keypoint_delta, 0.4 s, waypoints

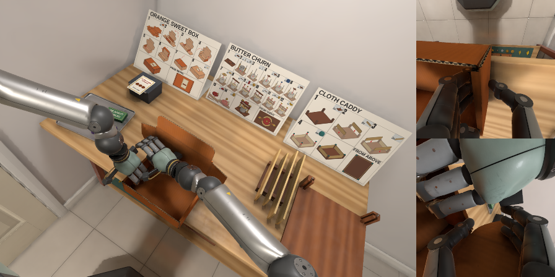R -90 713 446, -66 44 61, -31 -90 31, 48, tips 0 -30 144, 23 36 147, 0 35 146, -23 36 147. L -125 795 389, 24 97 5, -81 18 56, 8, tips 0 13 143, 23 -13 145, 0 -12 145, -23 -11 145. Base. Camera 828, 15 79 59, 98 -19 0

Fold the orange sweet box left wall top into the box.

R502505500510526492491481508t500474501i500500500m500500500r500500500 L500500500505498496492501504t500496499i500502500m500501499r500501499 B500500500
